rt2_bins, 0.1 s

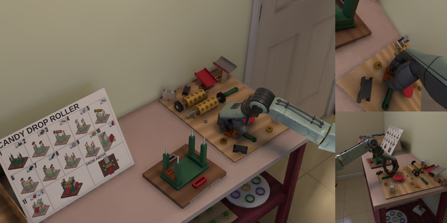R 704 110 33, -3 -21 -98, 100 3 -3, 26, tips 19 34 148, 28 86 150, 5 73 148, -16 75 145. Base. Camera -56 1321 1358, 50 -56 -66, -74 -67 0

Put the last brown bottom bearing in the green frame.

0 133 129 128 128 128 125 230 128 128 128 128 128 128 128 128 128 128 128 128 128 128 128
